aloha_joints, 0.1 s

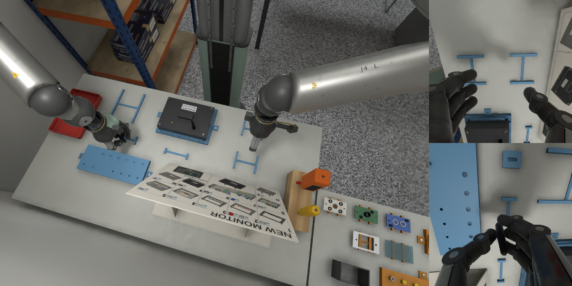R joints 83 39 -123 99 -57 -6 -38, 442 -240 92, -9 -1 -100, -99 -11 10, 9, tips 0 -14 145, 23 5 146, 0 12 148, -23 7 146. L joints 85 47 -125 126 -60 -25 -23, 330 225 129, -1 0 -100, 99 -11 -1, 69, tips 0 44 145, 23 -43 147, 0 -43 147, -23 -43 147. Torso joints 924. Base. Camera 621 170 789, -33 -11 -94, -26 96 -2
[1.476, 0.824, -2.177, 2.208, -1.040, -0.434, -0.393, 0.55, 0.000, 0.044, 0.145, 0.023, -0.043, 0.147, 0.000, -0.043, 0.147, -0.023, -0.043, 0.147, 1.457, 0.678, -2.142, 1.723, -1.001, -0.107, -0.660, 0.07, 0.000, -0.014, 0.145, 0.023, 0.005, 0.146, 0.000, 0.012, 0.148, -0.023, 0.007, 0.146, 0.924, 0.000, 0.000, 0.000]

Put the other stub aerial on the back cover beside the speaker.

[1.476, 0.825, -2.177, 2.208, -1.040, -0.433, -0.394, 0.55, 0.000, 0.044, 0.145, 0.023, -0.042, 0.147, 0.000, -0.043, 0.147, -0.023, -0.043, 0.147, 1.468, 0.594, -2.167, 1.829, -1.019, -0.163, -0.816, 0.00, 0.000, -0.010, 0.144, 0.023, 0.005, 0.146, 0.000, 0.007, 0.146, -0.023, 0.007, 0.146, 0.924, 0.000, 0.000, 0.000]
